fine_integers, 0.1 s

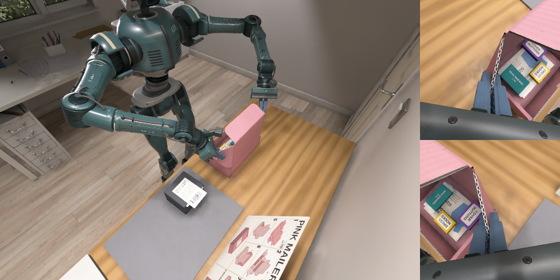R 576 -150 997, 39 48 -79, 79 -61 2, 2. L 571 148 1003, 39 -49 -78, -79 -61 -1, 2. Base. Camera 853 -514 1621, -44 48 -76, 74 67 -1
57646,-14997,99696,-24501,-12134,-8612,242,57081,14835,100259,24370,-12100,8653,239,0,0,0

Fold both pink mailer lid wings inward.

57067,-14469,99694,-25707,-10115,-9001,401,56467,14379,100159,25655,-10186,9094,400,2,-6,1
